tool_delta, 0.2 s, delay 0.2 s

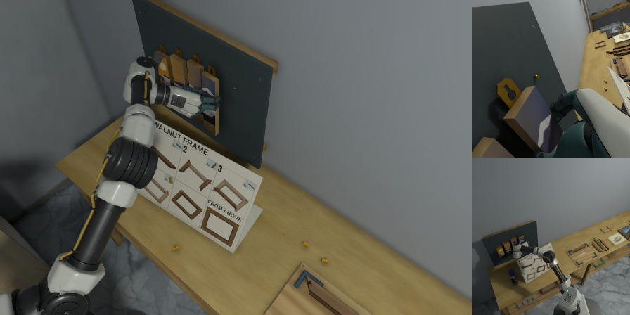R -73 791 809, 57 51 64, 76 -3 -65, 51, tips 15 14 124, 23 80 125, 6 79 126, -10 43 56, -22 41 51. Base. Camera 1122, 1 81 59, 100 -2 0

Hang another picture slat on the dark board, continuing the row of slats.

R510501512500500500485t501521496i499493500m499485496r500500500l501499501 B500500500
